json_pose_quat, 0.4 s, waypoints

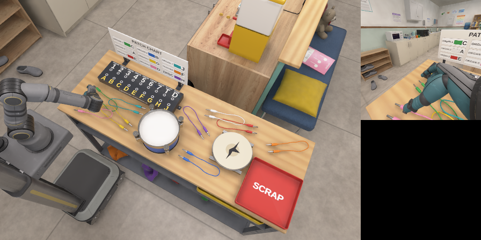R 370 -86 162, -18 69 -71, 97 25 0, 52, tips 13 -5 105, 13 83 105, 5 37 63. Base. Camera -11 -874 1259, 39 22 -89, 48 -88 0
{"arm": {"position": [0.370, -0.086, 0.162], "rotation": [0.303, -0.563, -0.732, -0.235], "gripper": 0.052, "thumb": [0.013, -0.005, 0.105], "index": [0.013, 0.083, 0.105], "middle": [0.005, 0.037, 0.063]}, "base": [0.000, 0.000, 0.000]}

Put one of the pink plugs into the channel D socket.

{"arm": {"position": [0.339, -0.093, 0.068], "rotation": [0.304, -0.560, -0.734, -0.234], "gripper": 0.025, "thumb": [0.013, 0.015, 0.105], "index": [0.013, 0.063, 0.105]}}
